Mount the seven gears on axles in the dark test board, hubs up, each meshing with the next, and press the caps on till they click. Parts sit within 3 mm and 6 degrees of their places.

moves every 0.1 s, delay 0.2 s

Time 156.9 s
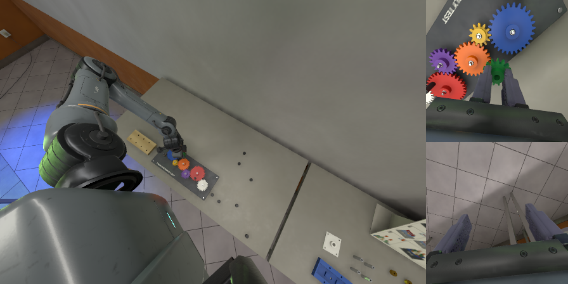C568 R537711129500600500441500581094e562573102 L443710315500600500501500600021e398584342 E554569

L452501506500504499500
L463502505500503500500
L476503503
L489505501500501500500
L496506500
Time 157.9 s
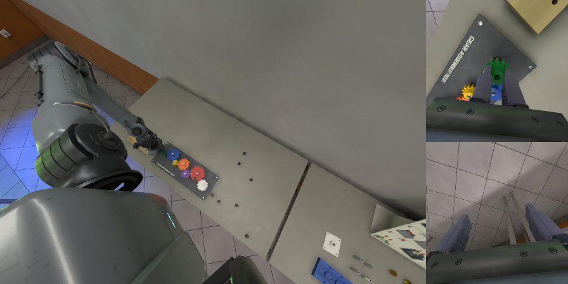C568 R537711129500600500441500581094e562573102 L419713317500600500508500600021e391575339 E554569

L500501500500502500500
L500503500500505500500
L500504500
L500505500
L500505500
L500505500
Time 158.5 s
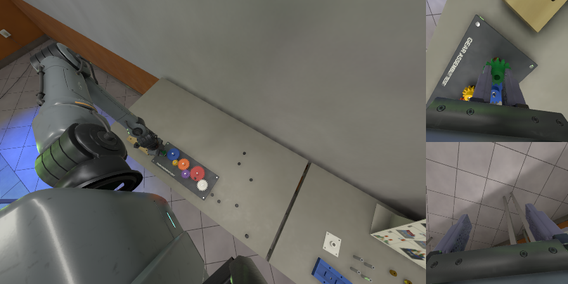C568 R537711129500600500441500581094e562573102 L419715317500600500513500599021e392576339 E554569

L500506500
L500506500
L500505500
L500505500
L500506500
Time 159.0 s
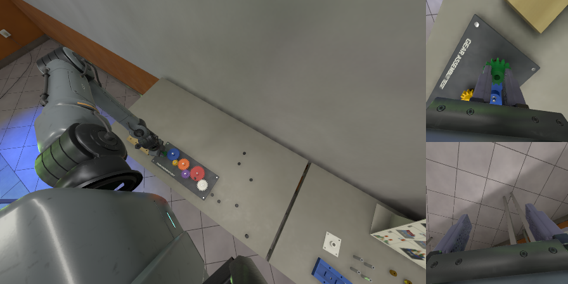C568 R537711129500600500441500581094e562573102 L419718317500600500513500599021e393579339 E554569

L500506500
L500505500
L500505500
L500505500
L500505500
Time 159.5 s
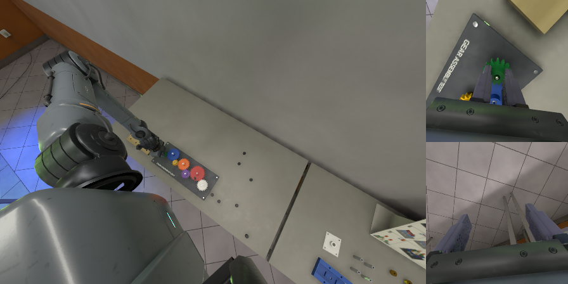C568 R537711129500600500441500581094e562573102 L419721317500600500513500599021e393582340 E554569

L500503500
hold
hold
L500500500
hold
hold
hold
L500500500500500500515
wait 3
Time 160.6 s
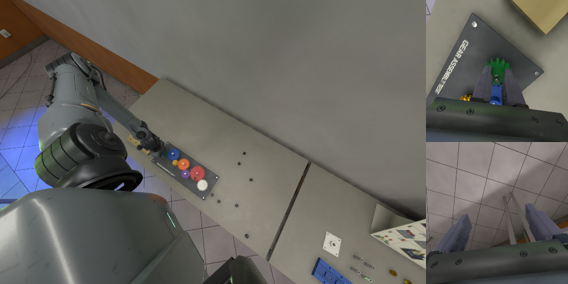C568 R537711129500600500441500581094e562573102 L419722317500600500512500599021e394583339 E554569

hold
hold
L500496500
L500487500
L505480496500501500496
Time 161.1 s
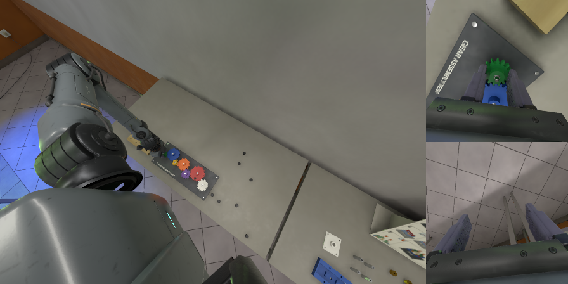C568 R537711129500600500441500581094e562573102 L419721317500600500512500599036e394582339 E554569

L518478486500502500500
L531481476500503500500
L539490470500503500500
L542497467500504500500
L542499466500504500500
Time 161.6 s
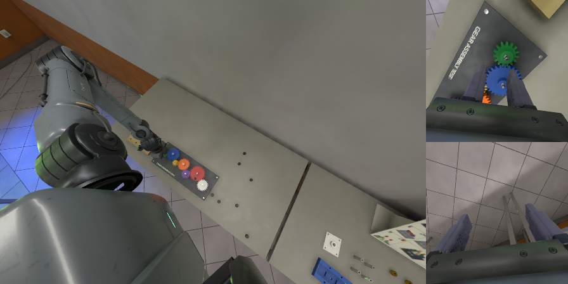C568 R537711129500600500441500581094e562573102 L429711310500600501516499599032e394581340 E554569

L542500467500503500500
L542500467500504500500
L542500467499504501500e536541499
L542500467500503501500e543543496
L542500468500503500500e545543490
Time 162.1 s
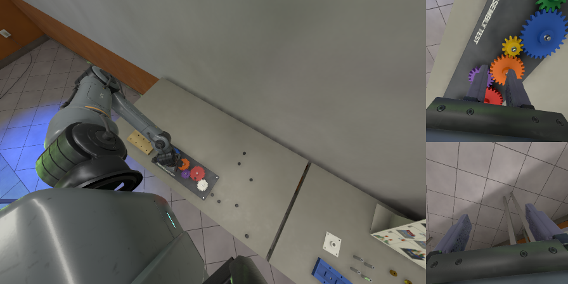C568 R537711129500600500441500581094e562573102 L455711289500600500524500597032e408602340 E554569

L542501467500504500500e547542485
L542501468500504500500e551540480
L542500467500504500500
L541501467500504501500
L541503466500503501500e560521474
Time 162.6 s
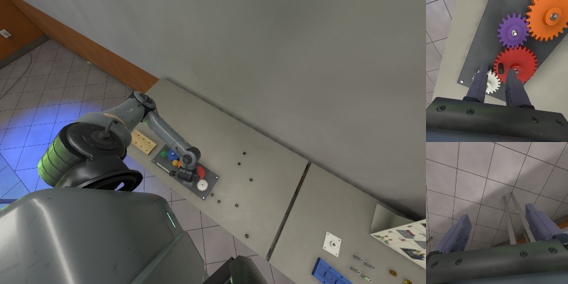C568 R537711129500600500441500581094e562573102 L477711273501600500530500595032e435625331 E554569

L539510469500503500500e560509479
L533522476500504500500e543508479
L522529482500503501500e523509480
L510526490500502500500
L503519497
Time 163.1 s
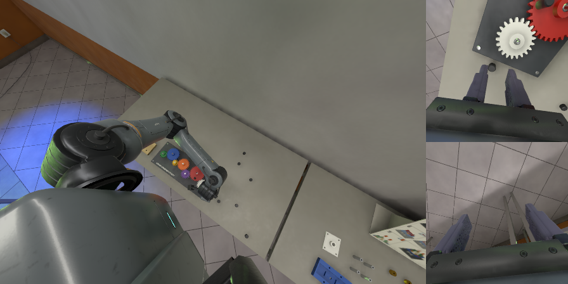C568 R537711129500600500441500581094e562573102 L499720256499600500537500593032e460633318 E554569

L500509501
L500502501
hold
L499500500
hold
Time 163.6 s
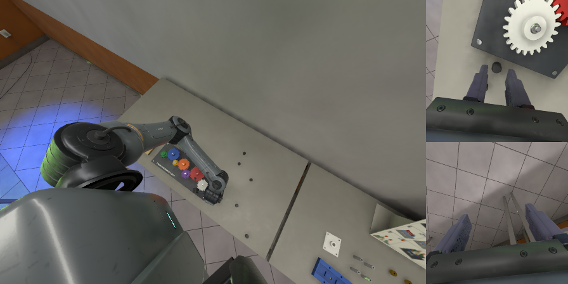C568 R537711129500600500441500581094e562573102 L500725255500600500537500593032e460633317 E554569

hold
L500505500
L500511500
L499514500500501500500
L500513500
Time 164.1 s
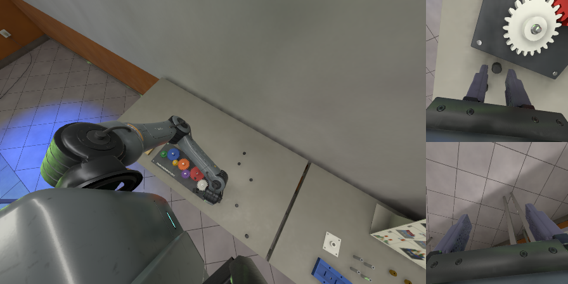C568 R537711129500600500441500581094e562573102 L499727255500600500537500593032e460634317 E554569

L500508500
L500503500
hold
L500500500500500500468
hold
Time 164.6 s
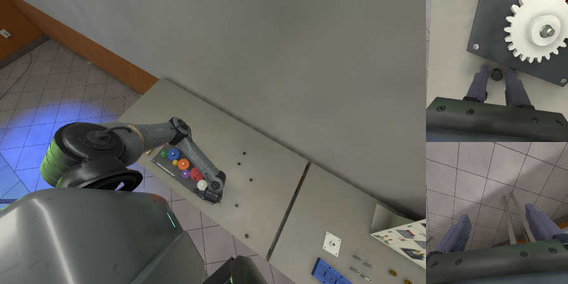C568 R537711129500600500441500581094e562573102 L499731255500600500538500592032e460634316 E554569

hold
hold
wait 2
L500499500
L500492501
L499481501
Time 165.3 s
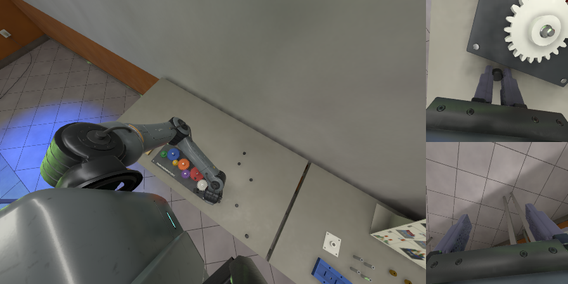C568 R537711129500600500441500581094e562573102 L499731255500600500538500592018e460634316 E554569

L495469504e497495509
L489460509e495492513
L480463517e487489520
L470473525e484480529
L463484530e474475533
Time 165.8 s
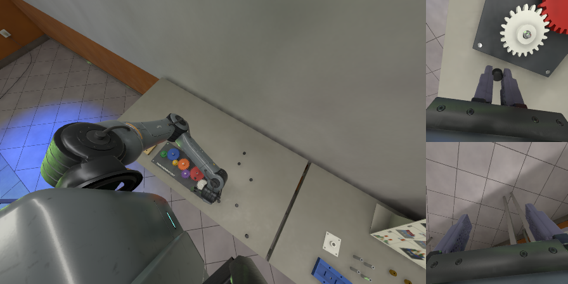C568 R537711129500600500441500581094e562573102 L496716258501600500538500592018e456630323 E554569

L460494532e459475531
L458499532e446476526
L458500532
L459500533
L460500533
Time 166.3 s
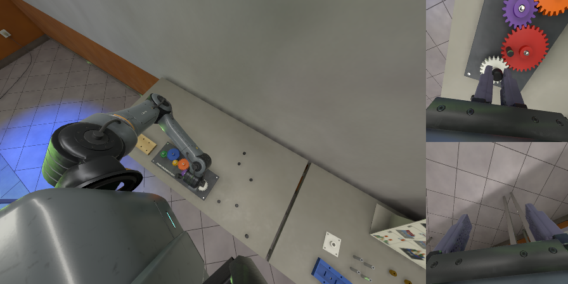C568 R537711129500600500441500581094e562573102 L474710275500600500538500592018e433616338 E554569

L460500532
L459500532
L459500533
L460500533
L460500533
